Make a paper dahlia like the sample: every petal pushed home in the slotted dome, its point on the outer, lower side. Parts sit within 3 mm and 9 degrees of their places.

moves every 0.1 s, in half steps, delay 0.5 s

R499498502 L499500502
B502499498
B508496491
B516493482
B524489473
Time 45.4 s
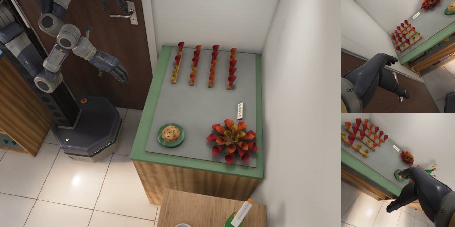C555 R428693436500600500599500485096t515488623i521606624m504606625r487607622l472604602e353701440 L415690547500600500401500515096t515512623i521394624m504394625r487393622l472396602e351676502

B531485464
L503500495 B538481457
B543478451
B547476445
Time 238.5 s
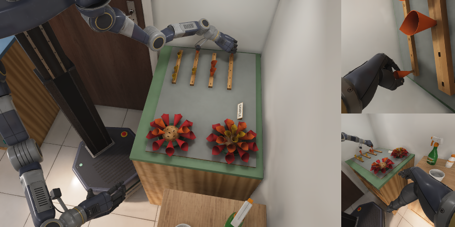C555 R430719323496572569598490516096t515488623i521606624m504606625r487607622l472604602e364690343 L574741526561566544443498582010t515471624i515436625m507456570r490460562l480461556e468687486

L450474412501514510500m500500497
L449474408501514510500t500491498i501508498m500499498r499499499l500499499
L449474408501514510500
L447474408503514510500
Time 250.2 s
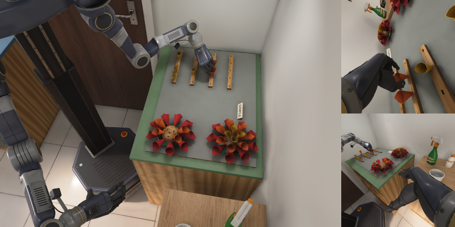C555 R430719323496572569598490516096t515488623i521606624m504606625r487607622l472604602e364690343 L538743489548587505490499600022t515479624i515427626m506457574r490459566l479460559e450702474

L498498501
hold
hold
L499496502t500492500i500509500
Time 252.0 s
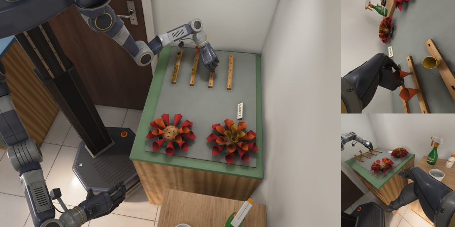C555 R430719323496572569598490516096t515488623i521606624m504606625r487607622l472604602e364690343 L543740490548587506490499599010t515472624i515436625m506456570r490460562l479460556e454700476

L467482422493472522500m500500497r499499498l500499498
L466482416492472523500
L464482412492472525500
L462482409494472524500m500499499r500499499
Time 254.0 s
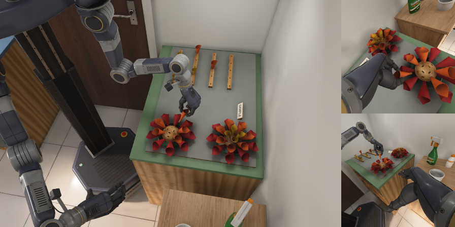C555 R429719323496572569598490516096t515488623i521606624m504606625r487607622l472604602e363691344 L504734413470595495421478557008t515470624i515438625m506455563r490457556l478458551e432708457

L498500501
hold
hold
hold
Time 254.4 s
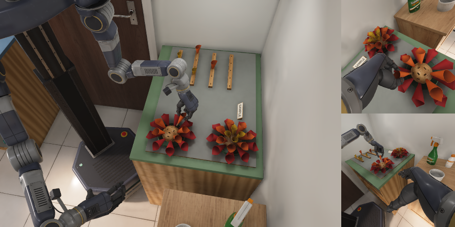C555 R429719323496572569598490516096t515488623i521606624m504606625r487607622l472604602e363691344 L501737410469595493419478555008t515470624i515438625m506455563r490457556l478458551e429708457

L498500499503500503500
L499504496506500507500
L499504496503500505500
L498502499
L496502499
L496502499t501492498
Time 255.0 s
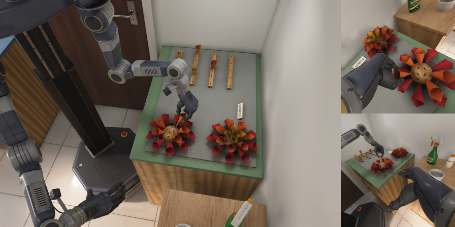C555 R429719323496572569598490516096t515488623i521606624m504606625r487607622l472604602e363691344 L501737410469595494420477555008t515470624i515438625m506455563r490457556l478458551e429708457

L496502501
hold
hold
hold
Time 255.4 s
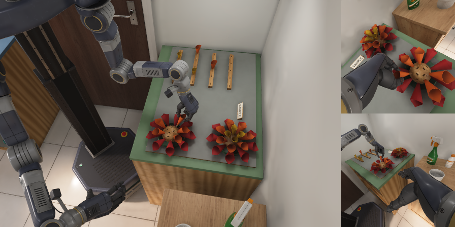C555 R430719323496572569598490516096t515488623i521606624m504606625r487607622l472604602e363691344 L501738409466594496420473554008t515470624i515438625m506455563r490457556l478458551e432708457

L496502499500498500500
L495504497501498502500
L493504498
L493504498502498499500
L493506496
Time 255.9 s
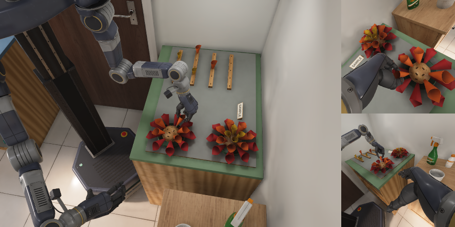C555 R429719323496572569598490516096t515488623i521606624m504606625r487607622l472604602e363691344 L500738409466594496420474554008t515470624i515438625m506455563r490457556l478458551e431708457

L493506496500500500500
L495504497
L498502499
hold
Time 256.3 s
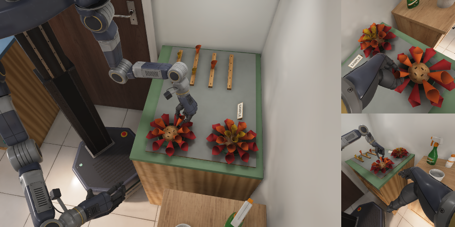C555 R429719323496572569598490516096t515488623i521606624m504606625r487607622l472604602e363691344 L499739409465594496420473553008t515470624i515438625m506455563r490457556l478458551e431708457

hold
Lt501494498i501506498
Lt500498499i500502499
Lt500501500i500499500
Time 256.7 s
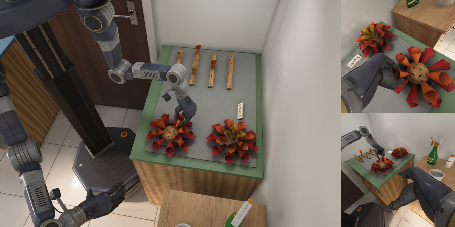C555 R429719323496572569598490516096t515488623i521606624m504606625r487607622l472604602e363691344 L499740407465594496420472553008t515470624i515438625m506455563r490457556l478458551e430708457

Lt500502500i500498500
Lt500503500i500497500
Lt500504500i500496500
Lt500508500i500492500m500501505r500501502l500500503
Lt500506500m500502507r500502506l500501503
Lm500502507r500501504l501502506
Lm500500506l500502504
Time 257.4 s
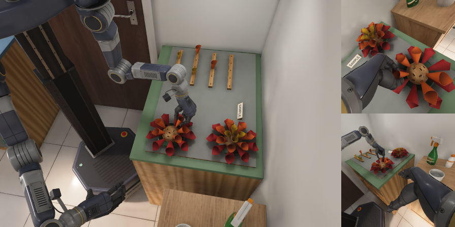C555 R429719323496572569598490516096t515488623i521606624m504606625r487607622l472604602e363691344 L499740407465594496420472553010t515471624i515436625m506455563r490457556l478458551e430708457

L498498501m500499504r500500502l500500503
L500486500m500499503l500500502
L502472499r500500502
L504466499r500500502
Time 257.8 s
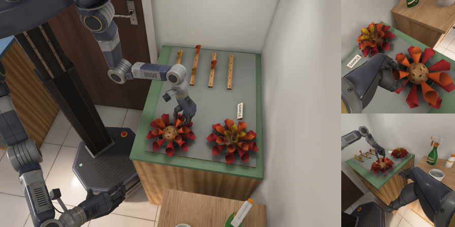C555 R429719323496572569598490516096t515488623i521606624m504606625r487607622l472604602e363691344 L499740407465594496420472553021t515478624i515428625m506457568r490459560l478459554e430708457

L506466498r500500502l500500501
L507478511502500499500
L511490526506500500500r500500502
L520496546514500498500r500501501
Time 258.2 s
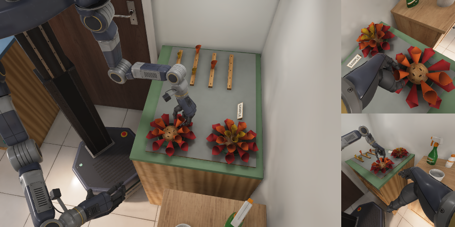C555 R429719323496572569598490516096t515488623i521606624m504606625r487607622l472604602e363691344 L499739407465594496420472553022t515479624i515427625m506457573r490459563l478460558e431708457

L529500563522498496500r500501501
L535502580525498493500e523498508
L540504591525500493500
L544506596520500491500
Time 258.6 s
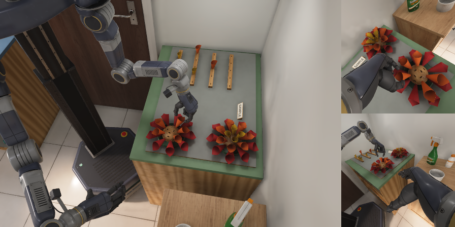C555 R429719323496572569598490516096t515488623i521606624m504606625r487607622l472604602e363691344 L500733408465594497420472552022t515479624i515427625m506457574r490459565l478461559e434708456

L544506596516500490500
L544506596510500489500
L546504597503498487500
L544504598498498486500
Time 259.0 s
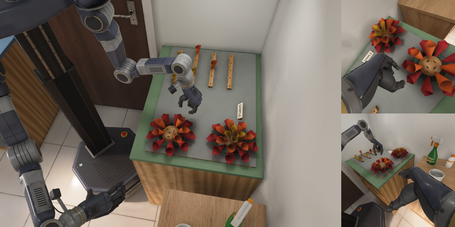C555 R429719323496572569598490516096t515488623i521606624m504606625r487607622l472604602e363691344 L506733421468594510418467547022t515479624i515427625m506457574r490460566l478460559e437707457

L545504600494498485500
L543506600490498484500
L543506600488498485500
L543506600486496485500
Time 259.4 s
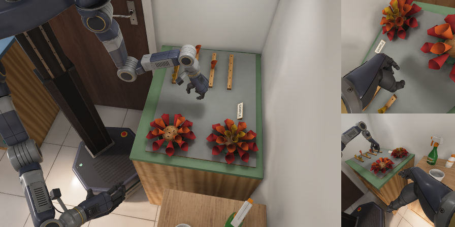C555 R429719323496572569598490516096t515488623i521606624m504606625r487607622l472604602e363691344 L517735443474594521416467543022t515479624i515427625m506457574r490460566l478460559e439707459

L544504598484496486500
L540506591486498487500
L534506584489498490500e535480538
L527506570492498494500
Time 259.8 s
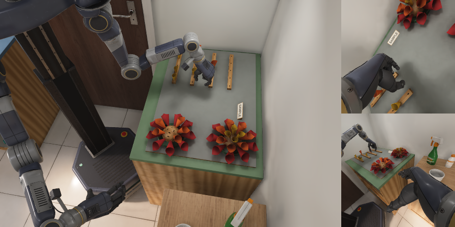C555 R429719323496572569598490516096t515488623i521606624m504606625r487607622l472604602e363691344 L529736467486598515412480543022t515479624i515427625m506457574r490460566l478460559e444706463

L521504557495498495500
L516506539
L510508529
L508516521
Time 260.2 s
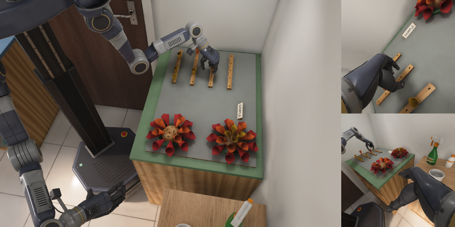C555 R430719323496572569598490516096t515488623i521606624m504606625r487607622l472604602e363691344 L538738486494600505410492543022t515479624i515427625m506457574r490460566l478460559e450703468

L508520521
L504520515
L501514512
L500508508
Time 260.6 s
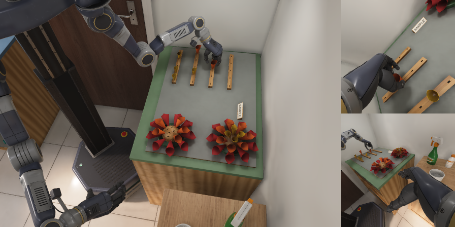C555 R430719323496572569598490516096t515488623i521606624m504606625r487607622l472604602e364691343 L543739498497600500409497542022t515479624i515427625m506457574r490460566l478460559e457699475

L499502504
L499500502
hold
hold
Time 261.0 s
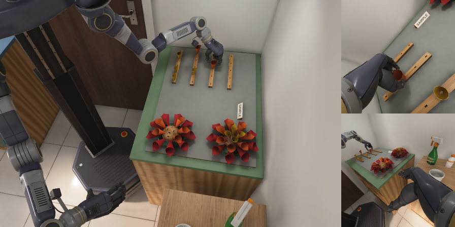C555 R430719323496572569598490516096t515488623i521606624m504606625r487607622l472604602e364691343 L545744503497600501409497542022t515479624i515427625m506457574r490460566l478460559e459697477

hold
hold
L498498499
L497496497
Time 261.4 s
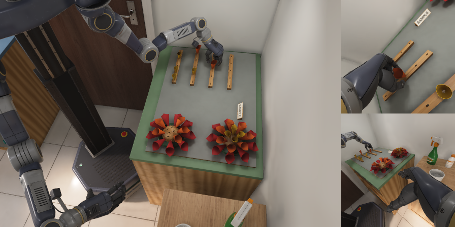C555 R430719323496572569598490516096t515488623i521606624m504606625r487607622l472604602e364691343 L546745504497600501409497542022t515479624i515427625m506457574r490460566l478460559e460697477

hold
L496498499
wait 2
Lt500497500i500504500
L498498501t500489500i500512500
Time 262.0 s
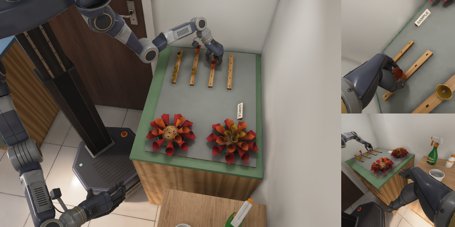C555 R430719323496572569598490516096t515488623i521606624m504606625r487607622l472604602e364691343 L546745504497600501409497542022t515479624i515427625m506457574r490460566l478460559e459697477

hold
Lt500490500i500506500
L498498501t501500500i500503499
Lt501497498i501508497m500500499r500500498l501500499
Lt501494498i502511497m500500497r500500497l501500497
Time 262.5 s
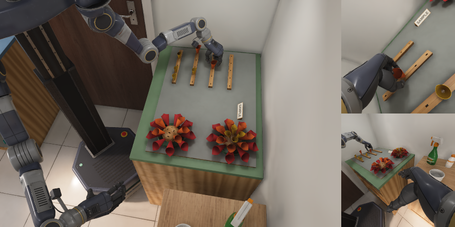C555 R430719323496572569598490516096t515488623i521606624m504606625r487607622l472604602e364691343 L546745504497600501409497542020t515478624i515429625m506457574r490460566l478460559e459697477

Lt500492498i501508498
Lt500490498i501508498m500500497r500500497
Lm500500497r500500497l501500498
L498496501t501491498m500500497l501499498
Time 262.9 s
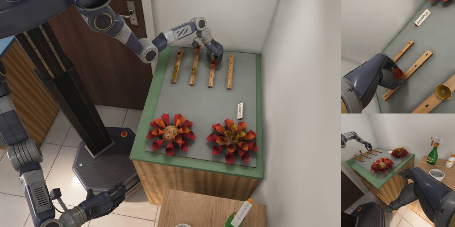C555 R430719323496572569598490516096t515488623i521606624m504606625r487607622l472604602e364691343 L546745504497600501409497542011t515472625i515435626m506457574r490460566l478460559e459697477

L498484501m500500497r500500497l500499498
L498472501
L498470499500498500500m500500497r500499497l500500498
L495476497500496500500
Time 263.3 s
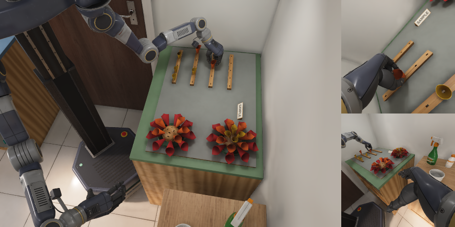C555 R430719323496572569598490516096t515488623i521606624m504606625r487607622l472604602e364691343 L546745504497600501409497542009t515472624i515438625m507456570r490460562l479460556e459697477

L492484494497492503500i501508498m500500497l500499498
L489492488496486507500m500499498r499499499
L483494482495478512500
L479492476493472512500
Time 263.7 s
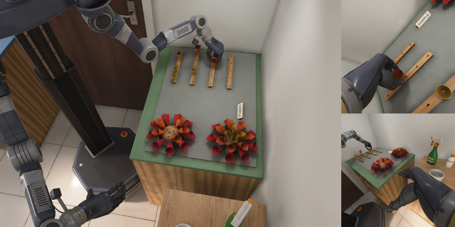C555 R430719323496572569598490516096t515488623i521606624m504606625r487607622l472604602e364691343 L546742504497600501409497541008t515471624i515438625m507456567r490460559l479459554e460697477

L476490473491468513500t501492498i501508498m500499499r500499499l500500499
L473492470490468515500
L470490464490468515500
L467488461491466515500
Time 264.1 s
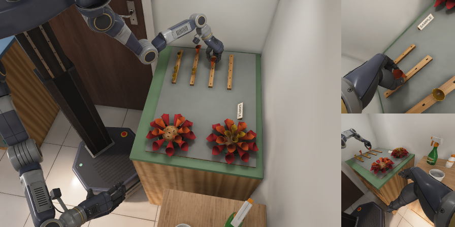C555 R430719323496572569598490516096t515488623i521606624m504606625r487607622l472604602e364691343 L543739501492600497405493531008t515470624i515439625m507455564r490459557l478459552e458698475

L464488456491466515500
L460486451491466515500
L455486448491466515500
L452486444491466515500
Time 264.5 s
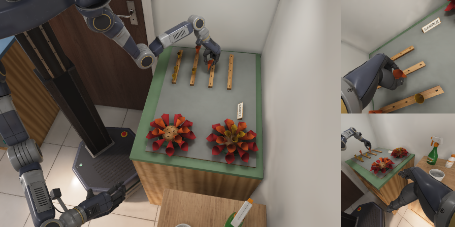C555 R430719323496572569598490516096t515488623i521606624m504606625r487607622l472604602e364691343 L538737494484598487402485508008t515470624i515439625m507455563r490458556l478459551e455701470

L451486439490468515500
L450486435489468513500
L447486433491466513500
L445488432491466513500
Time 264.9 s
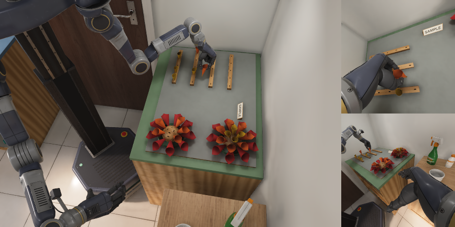C555 R430719323496572569598490516096t515488623i521606624m504606625r487607622l472604602e364691343 L531735484479595477404475487007t515470624i516439625m507455563r490458556l478459551e450704466

L444488430491466513500
L444490430489466513500
L444492430489466513500
L446494429488464511500
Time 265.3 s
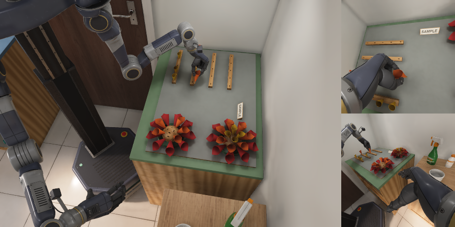C555 R430719323496572569598490516096t515488623i521606624m504606625r487607622l472604602e364691343 L520732470477591465413464465007t515469623i516439625m507455563r490458556l478459551e441707460

L447498431488464511500
L448500435488466511500
L453504438488466511500
L456508443488466511500
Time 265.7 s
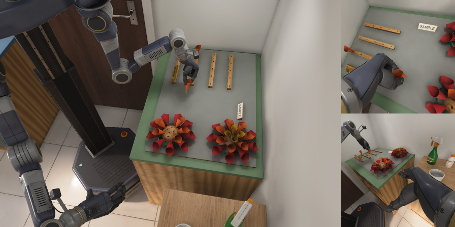C555 R429719323496572569598490516096t515488623i521606624m504606625r487607622l472604602e364691343 L508729453479586453429454447007t515469623i516440625m507455563r490458556l478459551e431708457

L462510448488466509500
L465512453488466509500
L470514458490470509500
L476516465491476506500
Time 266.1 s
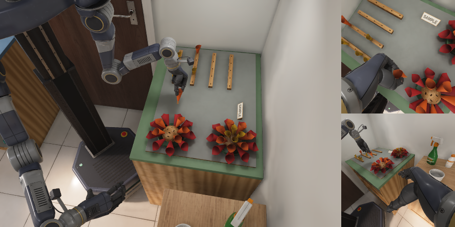C555 R429719323496572569598490516096t515488623i521606624m504606625r487607622l472604602e364691343 L497729438487580441449444435007t515469623i516440625m507455563r490458556l478459551e421709457

L482518470493480506500
L487518474493484506500
L493516481
L496512486
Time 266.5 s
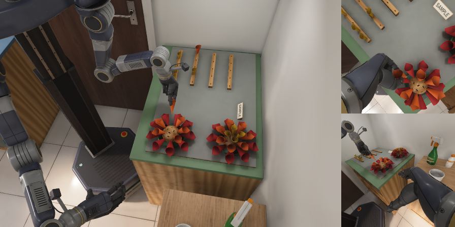C555 R429719323496572569598490516096t515488623i521606624m504606625r487607622l472604602e364691343 L488732425499573432473434430007t515469623i516440625m507455563r490458556l478459551e412708460

L500508492
L499504498
hold
hold
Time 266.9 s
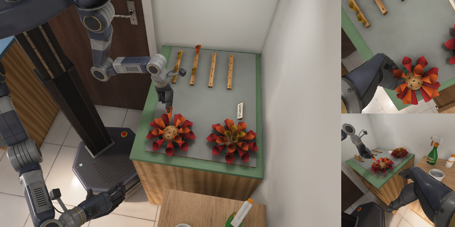C555 R429719323496572569598490516096t515488623i521606624m504606625r487607622l472604602e364691343 L486735419504571429483431430007t515469623i516440625m507455563r490458556l478459551e410707461

L500500500
hold
hold
hold
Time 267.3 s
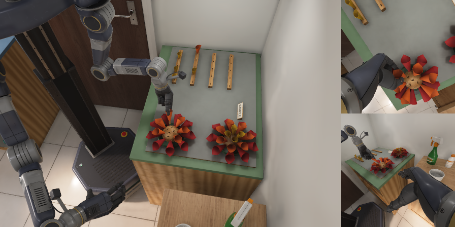C555 R429719323496572569598490516096t515488623i521606624m504606625r487607622l472604602e364691343 L486737417504570429483431430007t515469623i516440625m507455563r490458556l478459551e409707461

hold
hold
L499500504
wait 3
L502504501496498499500
L504506501494498500500
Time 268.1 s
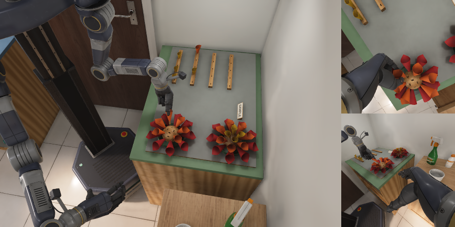C555 R429719323496572569598490516096t515488623i521606624m504606625r487607622l472604602e364691343 L486737417504570429483431430007t515469623i516440625m507455563r490458556l478459551e410707461

L502506499494498502500
L499504498
L499504496500500500500
hold
hold
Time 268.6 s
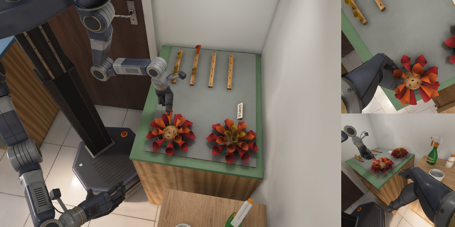C555 R429719323496572569598490516096t515488623i521606624m504606625r487607622l472604602e364691343 L486737417504570428484430431007t515469623i516440625m507455563r490458556l478459551e409707461

L498500501
hold
hold
hold
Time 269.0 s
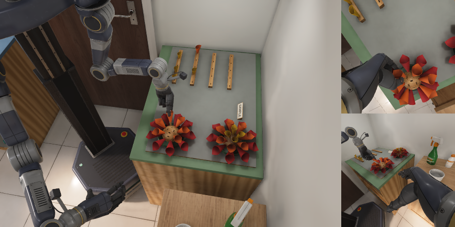C555 R429719323496572569598490516096t515488623i521606624m504606625r487607622l472604602e364691343 L487739416504568427485428432007t515469623i516440625m507455563r490458556l478459551e409707461

L500500500
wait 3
L498496507
L498492509
L498494507
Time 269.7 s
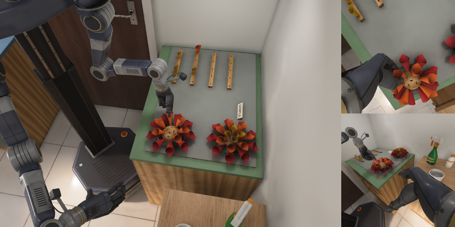C555 R429719323496572569598490516096t515488623i521606624m504606625r487607622l472604602e364691343 L487739416504568427484428432007t515469623i516440625m507455563r490458556l478459551e409707461

hold
L499500502
hold
hold
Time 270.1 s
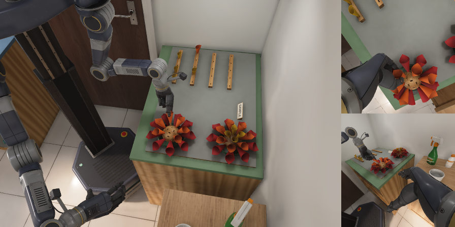C555 R429719323496572569598490516096t515488623i521606624m504606625r487607622l472604602e364691343 L487739416504568427484428432007t515469623i516440625m507455563r490458556l478459551e409707461

L498498501
L498498499501500502500
L499500498
L499504498
L499504498
L498502499
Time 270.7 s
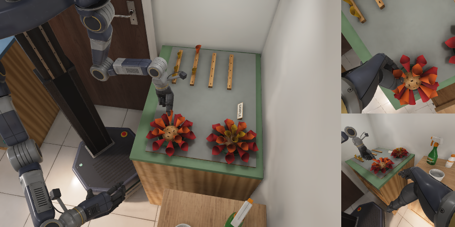C555 R429719323496572569598490516096t515488623i521606624m504606625r487607622l472604602e364691343 L487738417504568427484428432007t515469623i516440625m507455563r490458556l478459551e409707461

L498500499498498501500
hold
L501500502500500500500
hold
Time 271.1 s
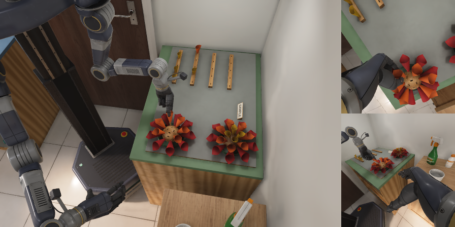C555 R429719323496572569598490516096t515488623i521606624m504606625r487607622l472604602e364691343 L486739416504568427485428432007t515469623i516440625m507455563r490458556l478459551e409707461

hold
hold
hold
hold
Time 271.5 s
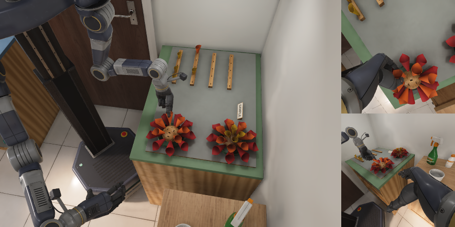C555 R429719323496572569598490516096t515488623i521606624m504606625r487607622l472604602e364691343 L486739416504568427486428432007t515469623i516440625m507455563r490458556l478459551e409707461

L500500500
L499504496
L498506494
L498506494
L500506494
L501506496
L499504496
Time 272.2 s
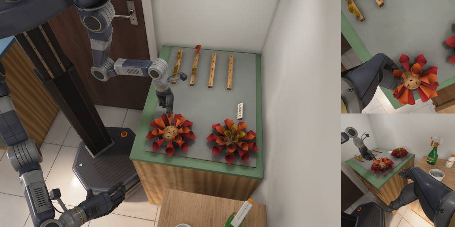C555 R429719323496572569598490516096t515488623i521606624m504606625r487607622l472604602e364691343 L487739416504568427486428432007t515469623i516440625m507455563r490458556l478459551e410707461

hold
hold
hold
hold
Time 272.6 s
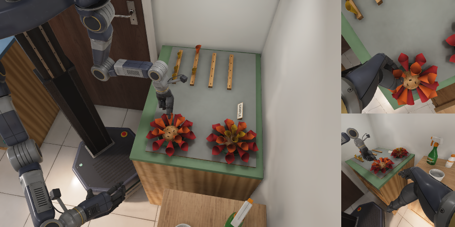C555 R429719323496572569598490516096t515488623i521606624m504606625r487607622l472604602e364691343 L487741414504568427486428432007t515469623i516440625m507455563r490458556l478459551e410707461

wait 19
Li501507498r500499500
Lt500497499i500503499
Lt500501500i500499500r500501500
Lt500502500i500498500r500501500
Lt500503500i500497500
Lt500504500i500496500
Lt500508500i499491500m500500502r500501502l500501501
Lt500506501m500502507r500501506l501502505
Li500494500m500502507r500501506l500501504
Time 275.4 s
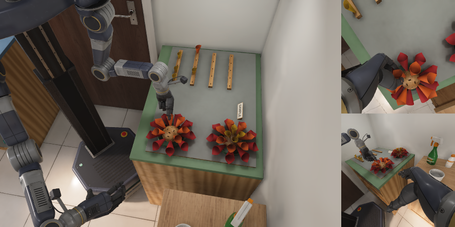C555 R429719323496572569598490516096t515488623i521606624m504606625r487607622l472604602e364691343 L487741413504568427486428432010t515471624i515438625m507455563r490458556l478459551e410707461

Lm499501508l501502504
Lr500500502l500501504
L504494507m500500504r500500502l501500504
L510484514m500500502r500500502
L513478519r500500502
